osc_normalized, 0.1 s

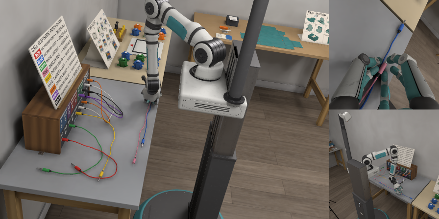R 307 -350 24, 3 -64 -77, -96 19 -20, 29, tips 0 -21 146, 22 -7 146, 14 19 147, -13 18 146, -21 -7 146. Camera 221 1493 1169, 0 -84 -55, -99 -8 13

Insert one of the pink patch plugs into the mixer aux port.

[0.000, 0.005, -0.006, 0.006, -0.006, -0.010, 0.85, 0.000, 0.009, -0.002, -0.013, 0.005, 0.001, -0.008, -0.009, 0.000, -0.010, 0.009, 0.001, -0.010, -0.003, 0.000]
